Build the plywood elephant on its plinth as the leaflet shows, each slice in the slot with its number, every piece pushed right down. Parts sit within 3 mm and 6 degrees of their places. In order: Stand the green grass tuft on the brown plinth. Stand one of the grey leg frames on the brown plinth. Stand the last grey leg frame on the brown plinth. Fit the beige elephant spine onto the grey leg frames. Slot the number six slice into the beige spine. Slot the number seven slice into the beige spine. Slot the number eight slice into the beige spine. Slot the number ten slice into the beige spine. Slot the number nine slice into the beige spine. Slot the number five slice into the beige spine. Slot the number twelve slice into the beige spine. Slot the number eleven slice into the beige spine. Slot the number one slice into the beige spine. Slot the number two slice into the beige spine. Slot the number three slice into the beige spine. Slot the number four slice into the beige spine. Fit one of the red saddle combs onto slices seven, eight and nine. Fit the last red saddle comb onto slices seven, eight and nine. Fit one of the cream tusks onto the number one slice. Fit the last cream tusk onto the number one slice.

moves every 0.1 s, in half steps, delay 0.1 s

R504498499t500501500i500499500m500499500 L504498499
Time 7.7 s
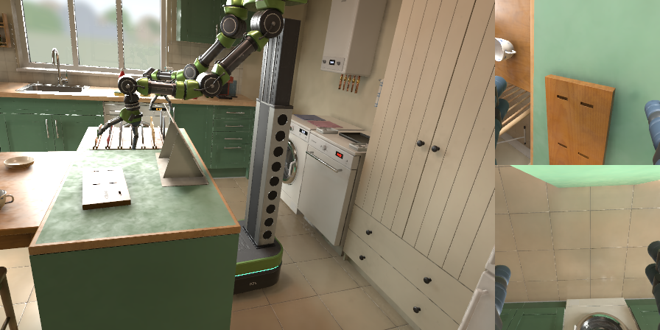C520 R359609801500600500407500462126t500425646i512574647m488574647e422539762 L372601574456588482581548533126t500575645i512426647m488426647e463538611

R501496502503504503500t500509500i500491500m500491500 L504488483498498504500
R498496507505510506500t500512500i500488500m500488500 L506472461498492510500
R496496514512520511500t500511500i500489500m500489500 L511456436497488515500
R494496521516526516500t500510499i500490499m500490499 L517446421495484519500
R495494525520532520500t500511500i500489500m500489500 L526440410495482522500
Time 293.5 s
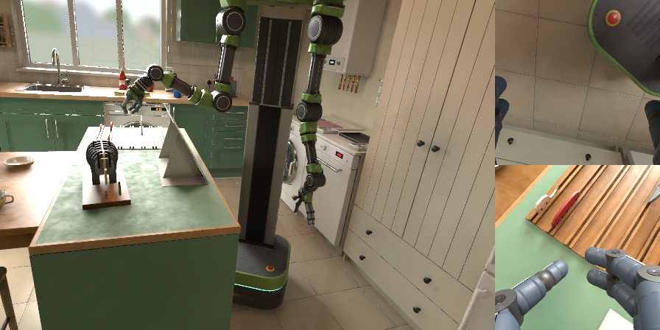C520 R364581636459583539557490582016t500482646i512516646m488516646e473563655 L595698618504600491461510591126t500575645i512426647m488426647e585563640

R478510636503532500500
R478516636500530500500
R477524634500530500500
R476528633500530500500
R476532633503530500500
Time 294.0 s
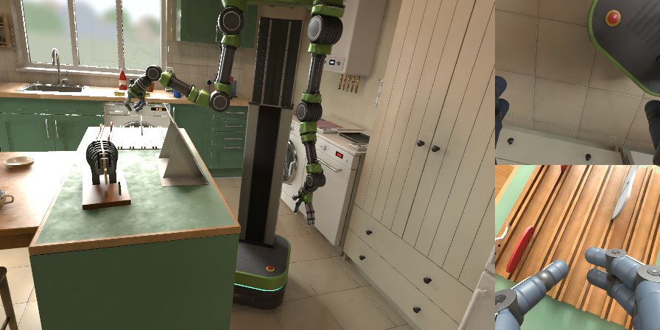C520 R359585665469583547574489567016t500482646i512516646m488516646e471563657 L595698618504600491461510591126t500575645i512426647m488426647e585563640

R477532631503530500500
R478532633503530500500
R478530633501532502500
R477530634500532500500
R478532633500530500500
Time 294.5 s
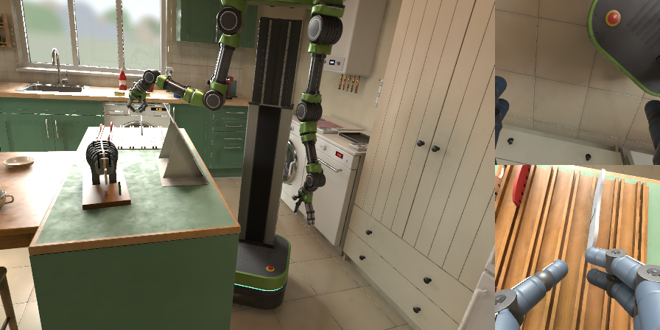C520 R354592693481583553587489548016t500482646i512516646m488516646e463562660 L595698618504600491461510591126t500575645i512426647m488426647e585563640

R477532631500530500500
R477532631503530500500
R478534620503528500500
R482536606501524502500
R488540576500516500500
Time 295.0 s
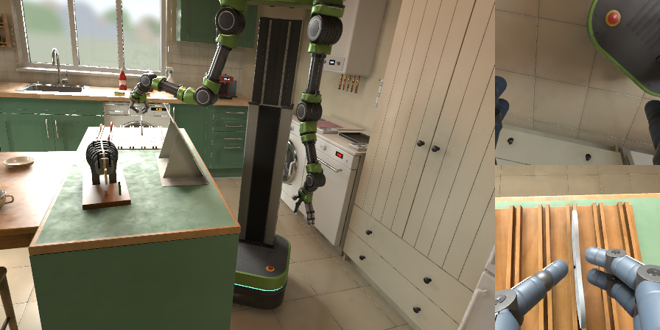C520 R350600720493582556595488529016t500482646i512516646m488516646e452559666 L595698618504600491461510591126t500575645i512426647m488426647e585563640

R493540545500510500500
R498530520
hold
hold
hold
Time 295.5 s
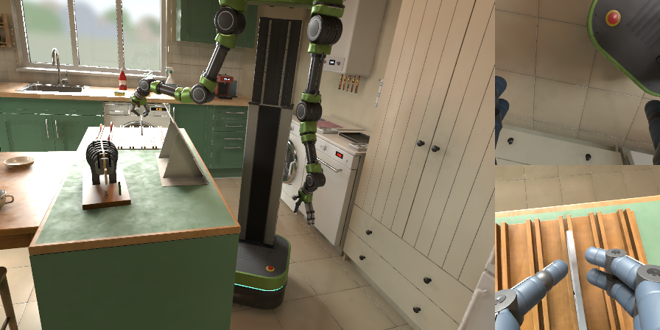C520 R349605726496582557596488525016t500482646i512516646m488516646e449558668 L595698618504600491461510591126t500575645i512426647m488426647e585563640

hold
hold
R502498499
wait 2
R502500496
R500506494501500502500
R500520494
R502534496
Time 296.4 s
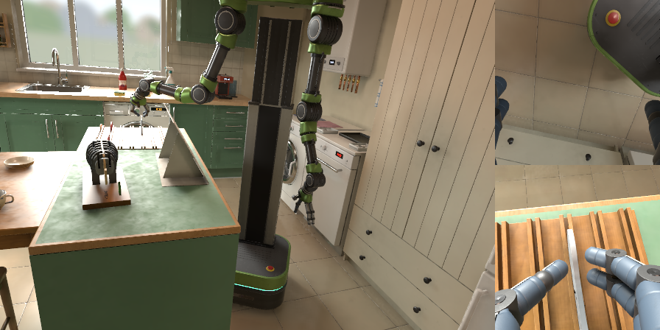C520 R348606725495582557596488525016t500482646i512516646m488516646e449558668 L595698618504600491461510591126t500575645i512426647m488426647e585563640

R502542499
R503540500
R503528500
hold
hold
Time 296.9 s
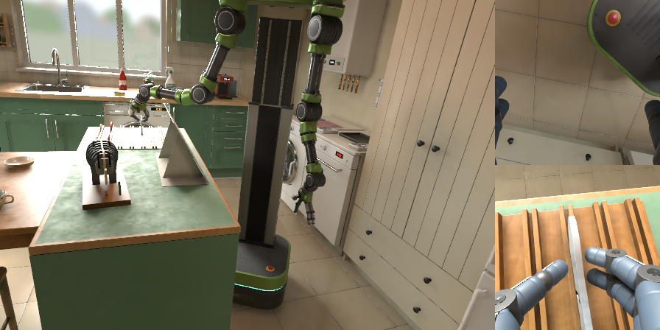C520 R348614725495582557596488525016t500482646i512516646m488516646e449558668 L595698618504600491461510591126t500575645i512426647m488426647e585563640

hold
hold
Rt500506499i500496500m500496500
hold
Rt500506499i500496500
Rt500505500i500495500m500496500
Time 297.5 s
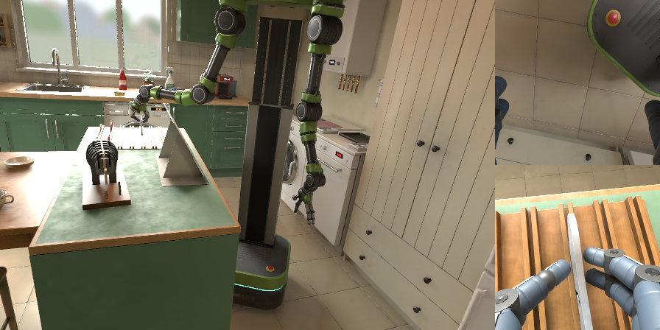C520 R348614725495582557596488525008t500488645i512512646m488513646e449558668 L595698618504600491461510591126t500575645i512426647m488426647e585563640

Rt500504500m500496500
Rt500504500i500495500m500496500
Rt500501500i500499500m500501500
Rt500509496i500493497m500494497
Rt500518490i500486493m500487494
Rt500524486i500481490m500481491
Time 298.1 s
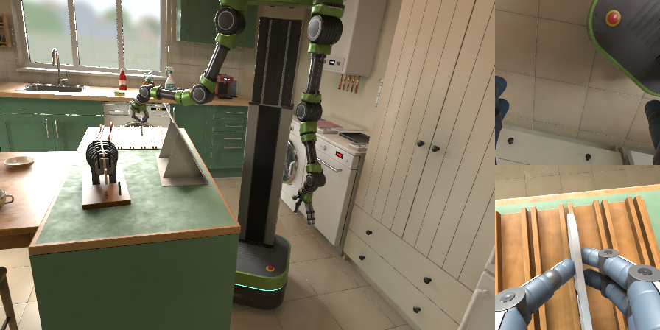C520 R348614725495582557596488525001t500491645i512509647m488510646e449558668 L595698618504600491461510591126t500575645i512426647m488426647e585563640

R501494502t500522487
R501490502i500481491
R500484500
R502478499
R503464495
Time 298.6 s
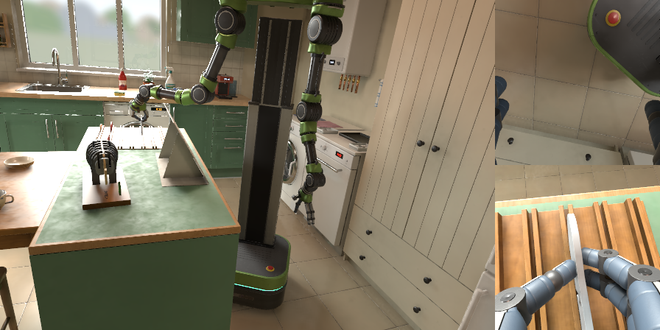C520 R348611725495582557596488525000t500492644i512509646m488509646e449558668 L595698618504600491461510591126t500575645i512426647m488426647e585563640

R504444489500498500500
R507434468500494500500
R513438437500486500500
R518450406500478500500
R522458383500474500500
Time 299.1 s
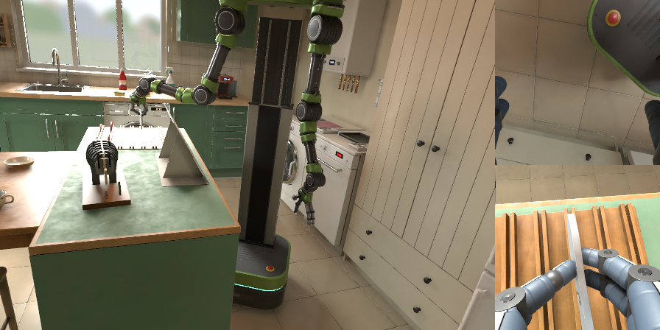C520 R349601716491582557594488531000t500492644i512509646m488509646e454559665 L595698618504600491461510591126t500575645i512426647m488426647e585563640

R521462373500472500500
R523464369500470500500
R523464369500470500500
R523464369499470498500
R520464368499470498500
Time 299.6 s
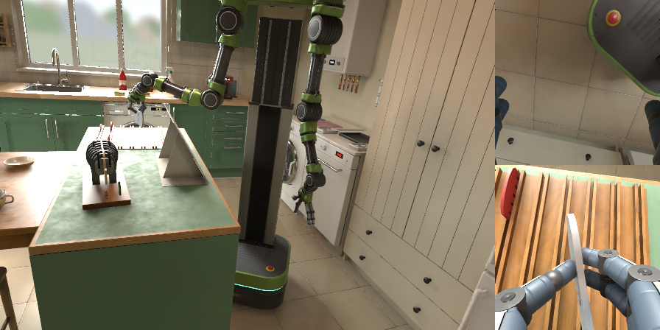C520 R353593688479582554585488551000t500492644i512509646m488509646e464562659 L595698618504600491461510591126t500575645i512426647m488426647e585563640

R520466368499470498500
R520464368500470500500
R523466369500470500500
R523466369498470501500
R522470367497468500500
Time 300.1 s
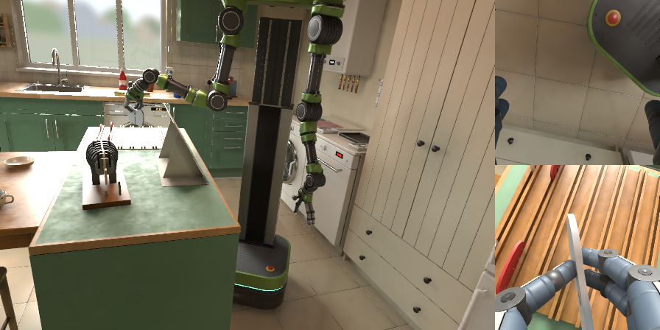C520 R357586660468581548572488568000t500492644i512509646m488509646e470563656 L595698618504600491461510591126t500575645i512426647m488426647e585563640

R522474367499468498500
R520476365499468498500t500520489i500480490
R520478365499470498500
R520478365497470500500
R520478365498470501500
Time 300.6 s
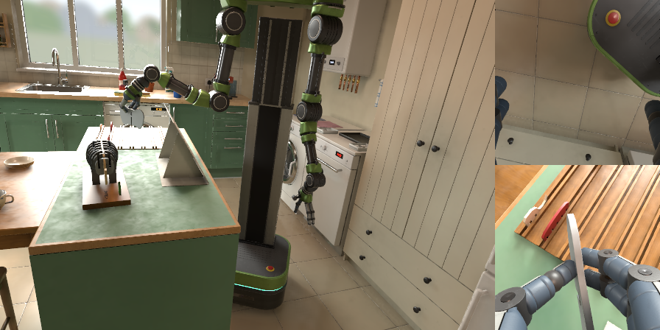C520 R361581631458582540555488583000t500492644i512509646m488509646e469563653 L595698618504600491461510591126t500575645i512426647m488426647e585563640

R522478367498468501500
R522478367500468500500
R522478367499468498500
R520478365499468498500
R522478367499468498500
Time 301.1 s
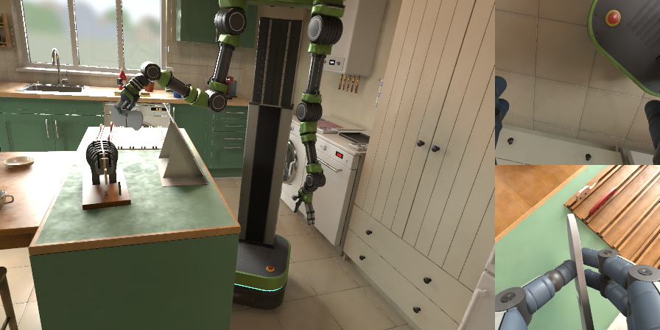C520 R365577602450582529535488593000t500492644i512509646m488509646e464562647 L595698618504600491461510591126t500575645i512426647m488426647e585563640

R522478367497468500500
R522478367497470500500
R520478368498470501500
R520476368500470500500
R520476368500468500500
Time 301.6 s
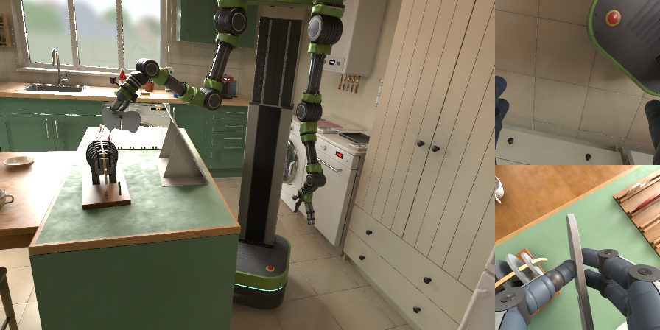C520 R369572573445582518513488598000t500492644i512509646m488509646e458559637 L595698618504600491461510591126t500575645i512426647m488426647e585563640

R522476367499468498500
R522478367497468500500
R522480367497468500500
R522480367497468500500
R522480367500468500500
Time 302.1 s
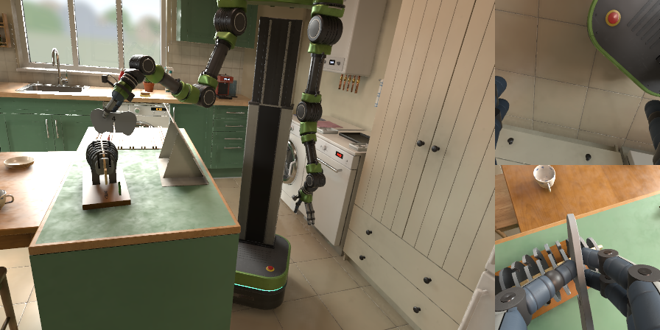C520 R372569544443582504490488599000t500492644i512509646m488509646e452552623 L595698618504600491461510591126t500575645i512426647m488426647e585563640

R520480368500468500500
R520480368500468500500
R518488378497472500500
R518504394497474500500
R513522422497480500500
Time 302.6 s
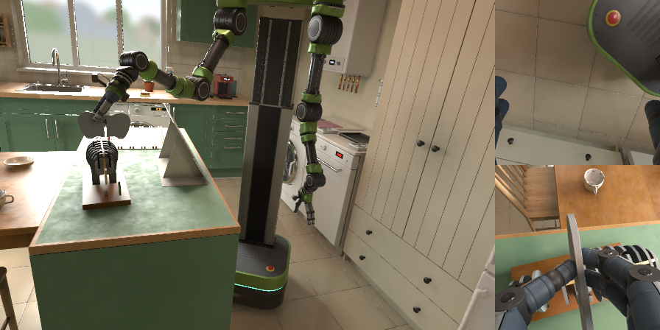C520 R376566516443582492469488594000t500492644i512509646m488509646e447542607 L595698618504600491461510591126t500575645i512426647m488426647e585563640

R510536453
R505534478
R503522495
R502508499500498500500
R501500502
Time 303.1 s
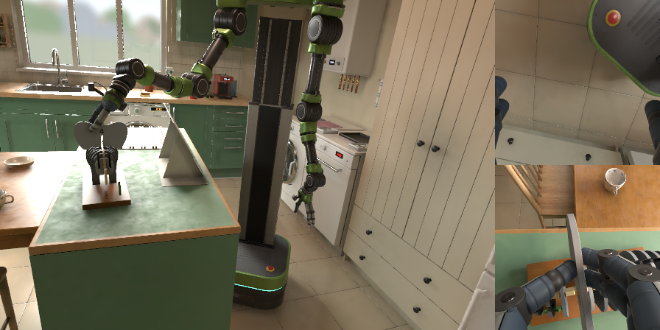C520 R377572509444582489464488593000t500492644i512509646m488509646e447540605 L595698618504600491461510591126t500575645i512426647m488426647e585563641

Rt500520490m500481491
hold
hold
hold
R501496504
R502496506
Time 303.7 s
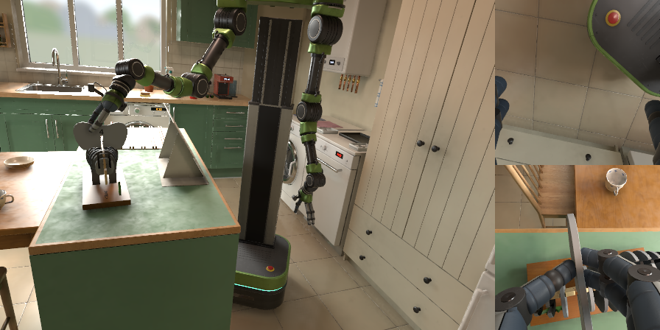C520 R377572509444582489464488592000t500492645i512509646m488509646e447540605 L595698618504600491461510591126t500575645i512426647m488426647e585563641

hold
hold
hold
R503502500499502498500
R503508500497502497500
R503514500
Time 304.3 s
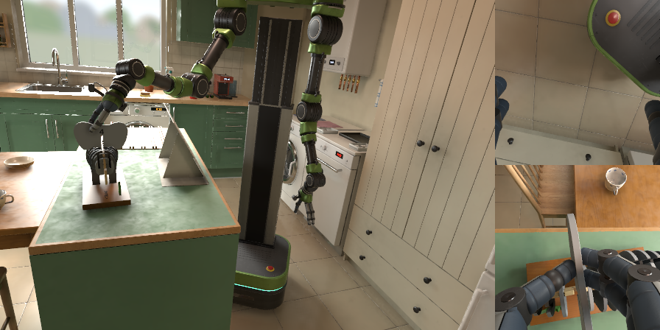C520 R377573510444582489464489593000t500492645i512509646m488509646e447540605 L595698618504600491461510591126t500575645i512426647m488426647e585563641

R503518500
R503514503
R503508503
hold
hold
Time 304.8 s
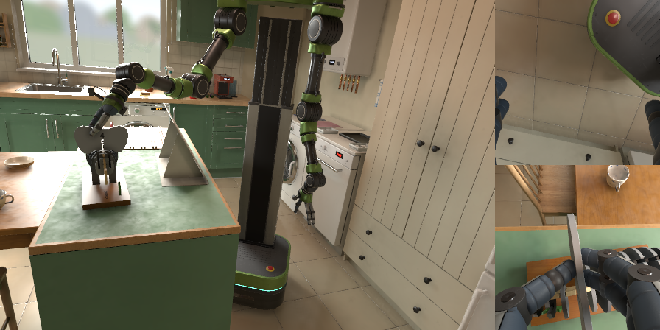C520 R377576509445582488464490593000t500492645i512509646m488509646e447541605 L595698618504600491461510591126t500575645i512426647m488426647e585563641

R501510502
R501520502
R501534502
R503536503
R503534503
R503528503
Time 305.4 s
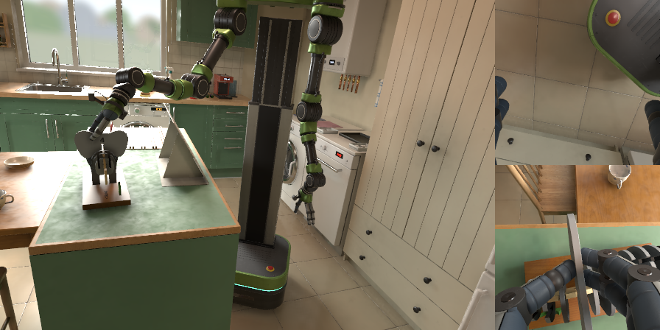C520 R377581509445583488465489593000t500492645i512509646m488509646e447541606 L595698618504600491461510591126t500575645i512426647m488426647e585563641

R501524502
R501524502
R501526502
R503528503
R503520503
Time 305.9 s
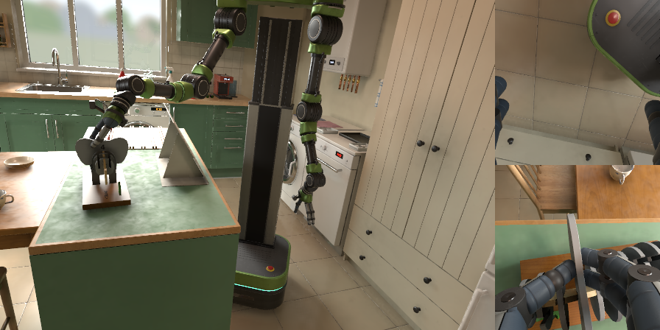C520 R377587509445582488464489593000t500492645i512509646m488509646e447541606 L595698618504600491461510591126t500575645i512426647m488426647e585563641

hold
hold
hold
R501498502t500515492i500485492m500486493
Rt500505498i500495498m500495498
Rt500499500i500501500m500501500
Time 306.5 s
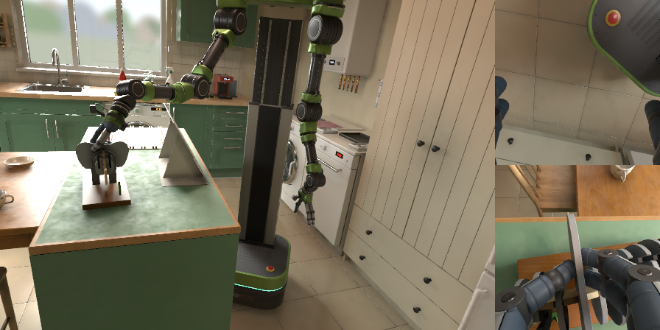C520 R377590509445582488464490593000t500492645i512509646m488509646e447542606 L595698618504600491461510591126t500575645i512426647m488426647e585563641

R501498502t500498500i500502500m500502500
R501496502t500497500i500503500m500503500
R501492502t500496500i500504500m500504500
R503488503t500495500i500505500m500505500
R503484503m500503500
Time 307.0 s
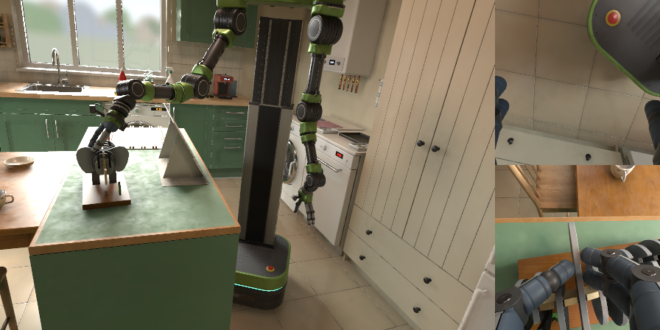C520 R377589509445582488464490593009t500487645i512513646m488513646e447541606 L595698618504600491461510591126t500575645i512426647m488426647e585563641

R503482503t500497500
R501478502
R506476500
R512472498
R519472497
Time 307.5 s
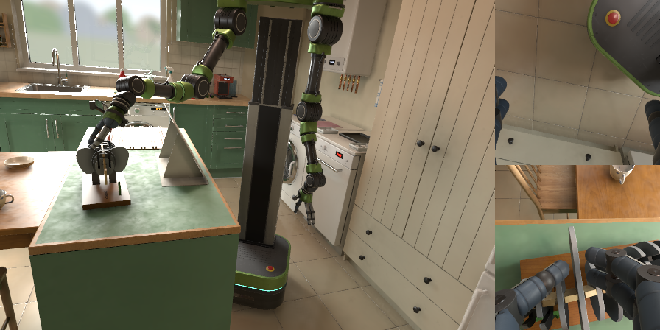C520 R377585509445582488464490593015t500483645i512516646m488515646e447542606 L595698618504600491461510591126t500575645i512426647m488426647e585563641

R523474496
R526480494
R526490494
R520504496
R513518500
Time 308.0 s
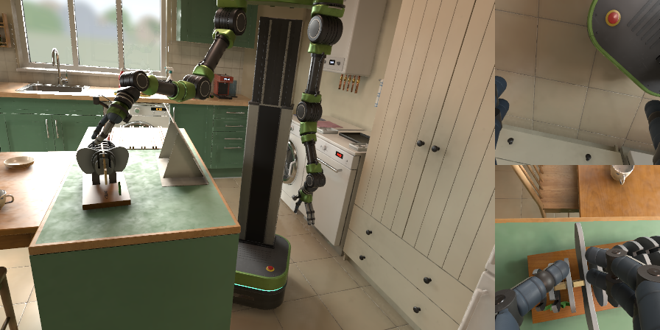C520 R382582508445582488464490593015t500483645i512516646m488515646e450542606 L595698618504600491461510591126t500575645i512426647m488426647e585563641

R506526500
R501526502
R501522502
R501514502
hold
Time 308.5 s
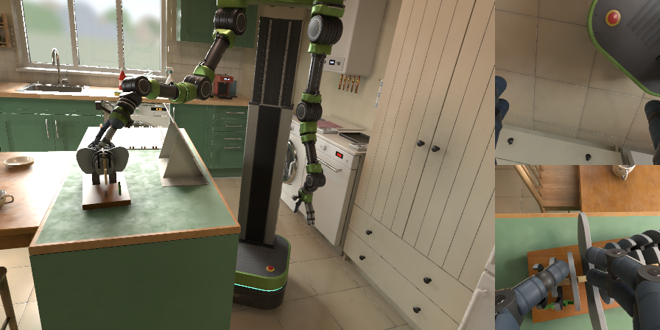C520 R383587508445582488465489593015t500483645i512516646m488515646e450543606 L595698618504600491461510591126t500575645i512426647m488426647e585563641

hold
hold
R500476506500502500500
R497456513500504500500
R489444533500510497500
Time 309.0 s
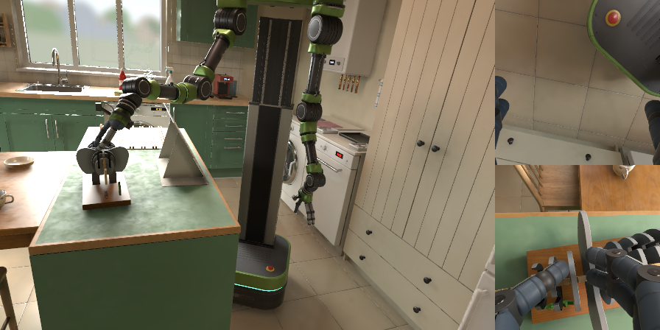C520 R383585508445582489465490593015t500483645i512516646m488515646e450543606 L595698618504600491461510591126t500575645i512426647m488426647e585563641

R481450555502518493500
R469474584504528489500
R460496604504536489500
R454512619504540486500
R451518625504542486500
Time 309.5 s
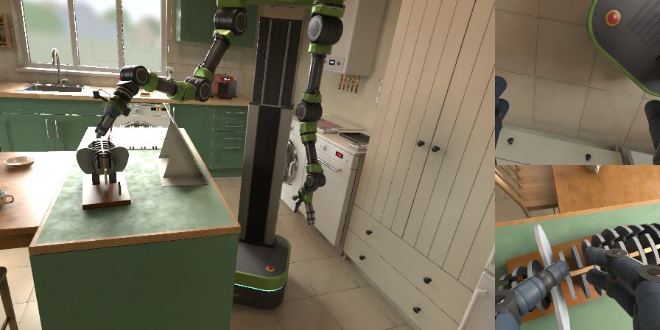C520 R376580525449586500483490598015t500483645i512516646m488515646e449546613 L595698618504600491461510591126t500575645i512426647m488426647e585563641

R451518625503542485500
R451520625503544485500
R452518626501544486500
R452520626501544486500
R452522626498542486500
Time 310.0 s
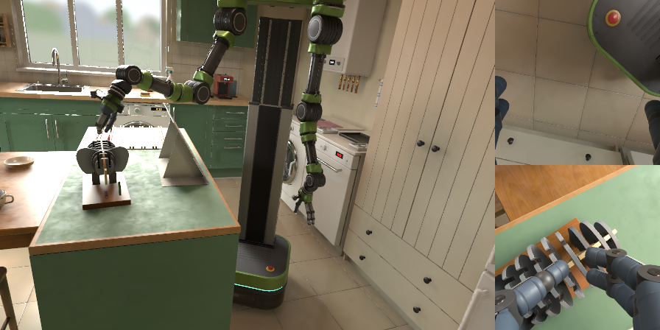C520 R366584552462591515513489599015t500483645i512516646m488515646e447550623 L595698618504600491461510591126t500575645i512426647m488426647e585563640

R451524625498542486500
R451526625498542486500
R454528625497542487500
R454530625497542487500
R454530625495542488500
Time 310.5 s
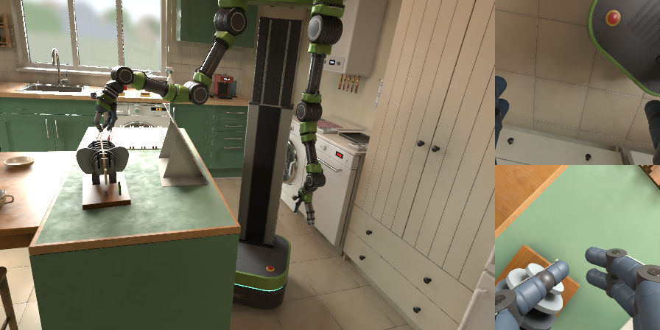C520 R356591578478595522541488590015t500483645i512516646m488515646e444553632 L595698618504600491461510591126t500575645i512426647m488426647e585563640

R451530625494542487500
R451530625494542487500
R452530626493542488500
R454530625493542488500
R454530625491542489500
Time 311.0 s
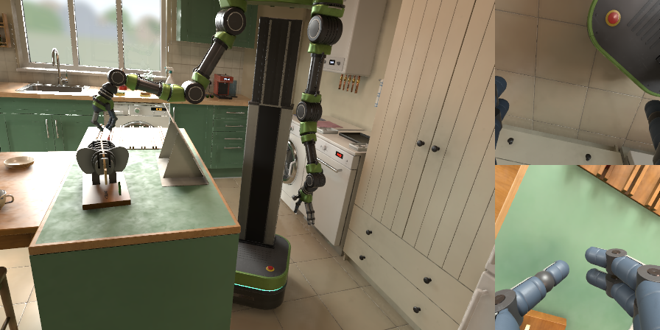C520 R346598605495597522566487574015t500483645i512516646m488515646e439552640 L595698618504600491461510591126t500575645i512426647m488426647e585563640

R454528625491542489500
R452528626489542491500
R452530626489542491500
R453530628489542493500
R454530625489540493500
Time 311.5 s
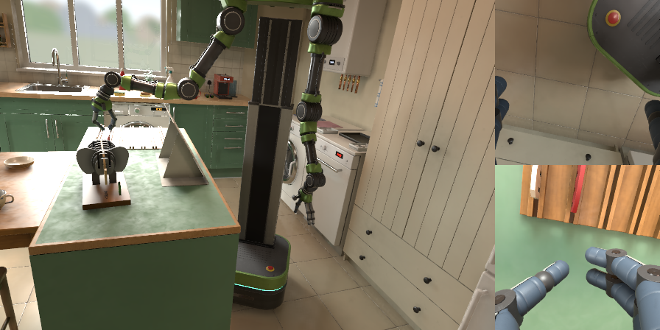C520 R335605631508599513585486552015t500483645i512516646m488515646e431549648 L595698618504600491461510591126t500575645i512426647m488426647e585563640

R459532616489538493500
R464534601491532495500
R477540572493524498500
R488540544
R495528519498506501500
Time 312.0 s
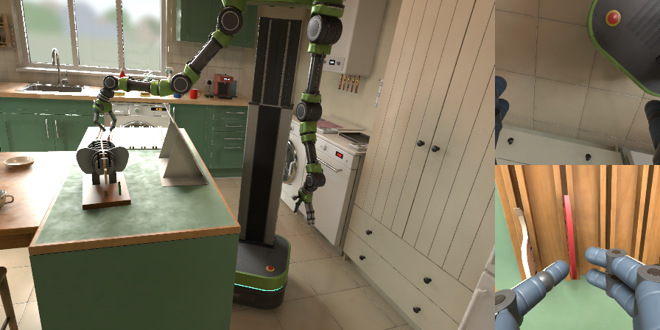C520 R328613650514599504593485533015t500483645i512516646m488515646e423545656 L595698618504600491461510591126t500575645i512426647m488426647e585563640

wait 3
R503498500
hold
hold
R503500497
hold
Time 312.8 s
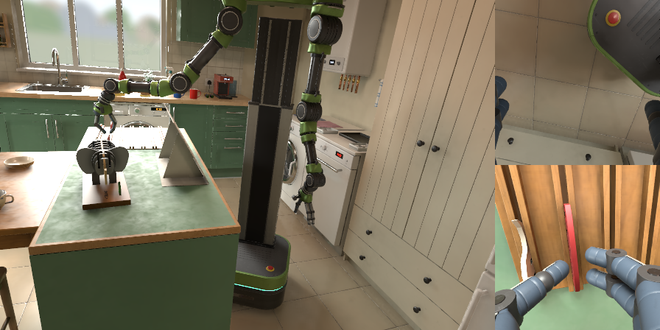C520 R328615651514599504594486532015t500483645i512516646m488515646e423545656 L595698618504600491461510591126t500575645i512426647m488426647e585563640

hold
hold
hold
R501512502
R501528502
R501538502
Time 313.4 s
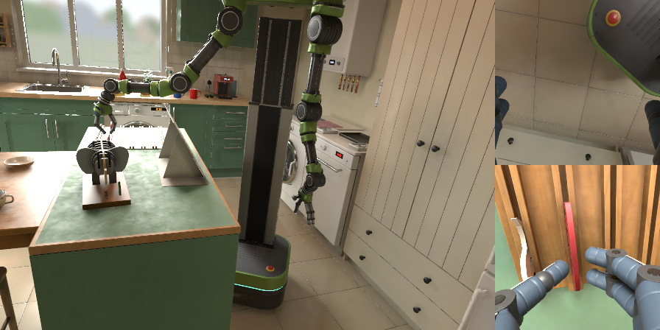C520 R328616650514599504594486532015t500483645i512516646m488515646e422544656 L595698618504600491461510591126t500575645i512426647m488426647e585563640

R501534502
R501522502
hold
hold
R503498500
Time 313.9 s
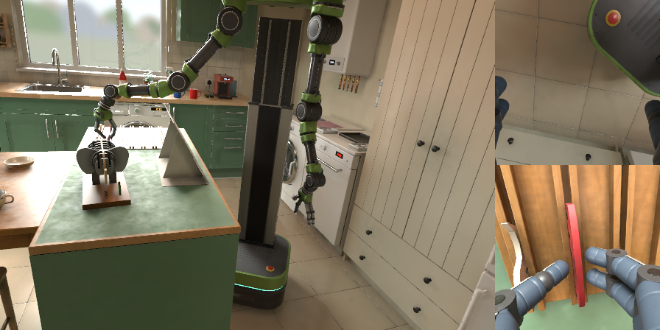C520 R328622650514599504594486532015t500483645i512516646m488515646e421543656 L595698618504600491461510591126t500575645i512426647m488426647e585563640

hold
hold
Rt500504500i500495500m500496500
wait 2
Rt500504500i500495500m500496500
Rt500504500i500495500m500496500
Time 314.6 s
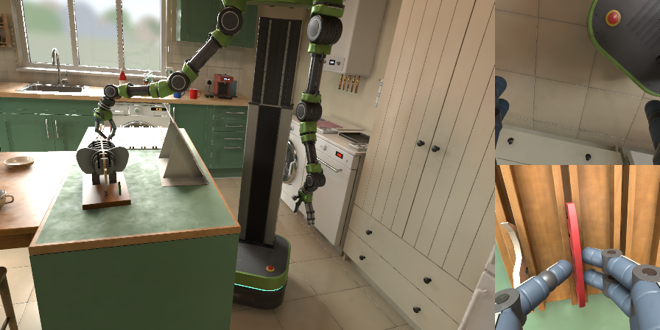C520 R328622650514599504594486532007t500487645i512511646m488512646e421543656 L595698618504600491461510591126t500575645i512426647m488426647e585563640

Ri500495500
Rt500499500i500499500m500496500
Rt500505498i500496498m500497499
Rt500514493i500489495m500491496
Rt500523487i500483491m500485492
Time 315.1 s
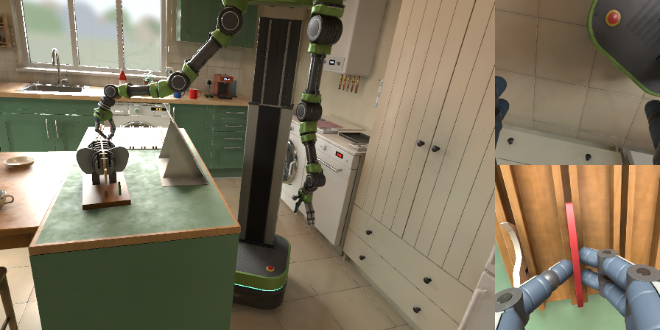C520 R328622650514599504594486532003t500489645i512508647m488509646e421543656 L595698618504600491461510591126t500575645i512426647m488426647e585563640

R501496502t500523487i500481491m500483491
R503490500i500481490
R503484500m500483491
R503476500
R503464503t500521489
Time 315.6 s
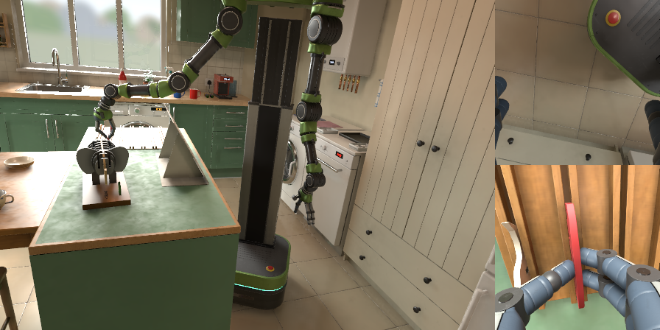C520 R328620650514599504594486532000t500491644i512508646m488508646e422544656 L595698618504600491461510591126t500575645i512426647m488426647e585563640

R500444503
R501420504500498500500
R500398503500496500500
R501382504500494500500
R500374506500492500500
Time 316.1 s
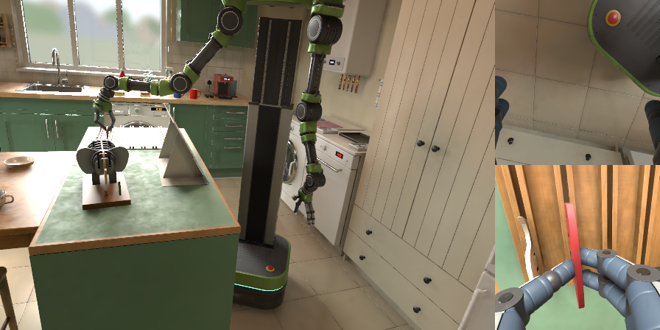C520 R328606650513599505593486533000t500491644i512508646m488508646e423545656 L595698618504600491461510591126t500575645i512426647m488426647e585563640

R500370506
R500370506499494498500
R498374504499494498500
R498384504499494498500
R500402506500494500500
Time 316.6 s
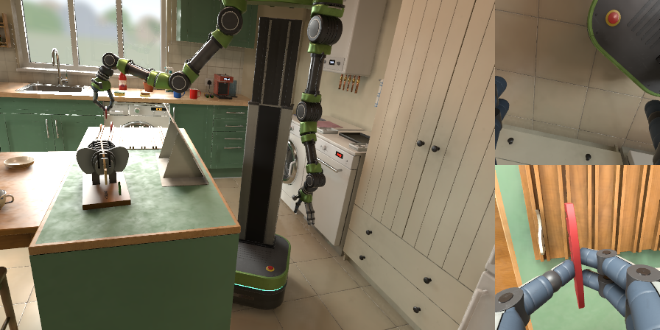C520 R327580651512599505592487538000t500491644i512508646m488508646e420542657 L595698618504600491461510591126t500575645i512426647m488426647e585563640

R500424506
R501448504
R501472502
hold
hold
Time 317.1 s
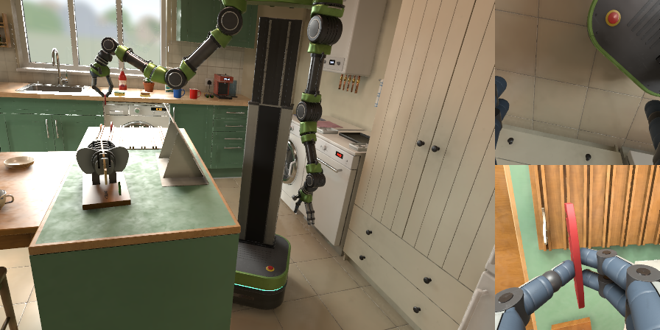C520 R327567652512599505591487540000t500491644i512508646m488508646e417540657 L595698618504600491461510591126t500575645i512426647m488426647e585563640

hold
hold
B504502500
B510506500
B519510500
B526514500
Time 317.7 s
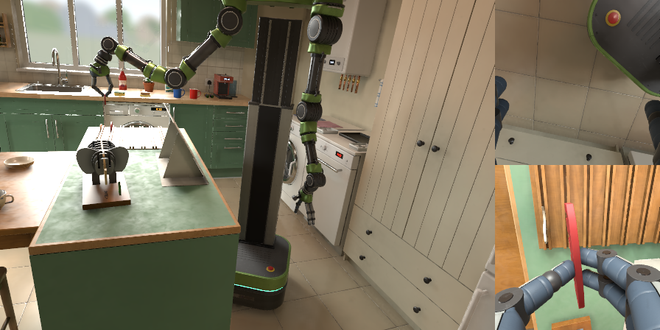C520 R328567649513599505591487540000t500491644i512508646m488508646e418540653 L596698615504599491461510591126t500575645i512426647m488426647e587563636

B534518500
B540522500
B547525500
B552528501
B557530501
